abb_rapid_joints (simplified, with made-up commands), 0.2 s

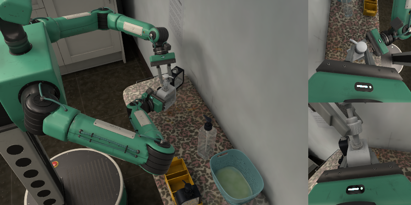R joints 70 36 -112 117 -29 -61 -73, 589 -35 851, 88 43 -20, 44 -90 0, 50. L joints 73 28 -75 93 -80 65 140, 587 -31 931, -11 -64 -76, -99 15 1, 31. Torso joints 594. Base. Camera 235 -1018 1882, 19 67 -72, 94 -34 -6
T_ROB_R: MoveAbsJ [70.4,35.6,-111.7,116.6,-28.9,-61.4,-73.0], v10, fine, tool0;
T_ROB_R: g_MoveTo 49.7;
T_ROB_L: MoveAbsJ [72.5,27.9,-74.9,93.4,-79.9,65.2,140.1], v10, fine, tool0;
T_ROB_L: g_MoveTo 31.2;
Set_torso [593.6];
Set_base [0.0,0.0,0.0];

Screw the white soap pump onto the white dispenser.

T_ROB_R: g_MoveTo 39.6;
T_ROB_L: MoveAbsJ [71.4,27.8,-75.4,93.0,-80.8,64.3,139.3], v80, fine, tool0;
T_ROB_L: g_MoveTo 21.5;
Set_base [0.1,0.0,0.0];
